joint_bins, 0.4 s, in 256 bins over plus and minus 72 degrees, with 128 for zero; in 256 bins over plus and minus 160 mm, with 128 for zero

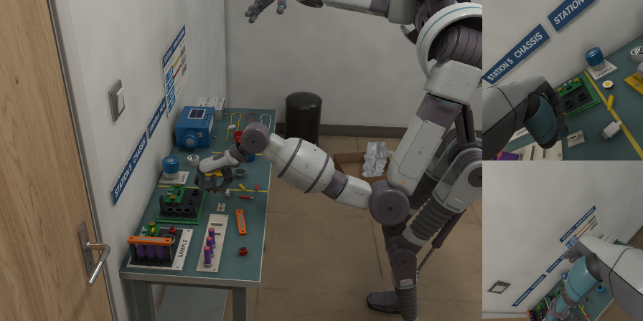R joints 105 36 -60 133 -126 100 -25, 603 26 1373, 46 73 -51, 70 -65 -30, 119, tips 21 -14 152, 30 130 154, 6 130 155. L joints 34 15 -5 103 4 -76 15, 753 290 859, 11 7 -99, -98 -13 -12, 0, tips 24 -46 132, 28 -67 135, 9 -56 78. Torso joints 517. Base. Camera 504 1614 1807, 10 -85 -52, -99 -11 -1

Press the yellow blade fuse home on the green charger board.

128 128 128 128 128 128 128 255 128 128 128 128 128 128 128 128 128 147 124 116 106 112 130 127 0 128 128 128 128 128 128 128 128 128 128 128 128 128
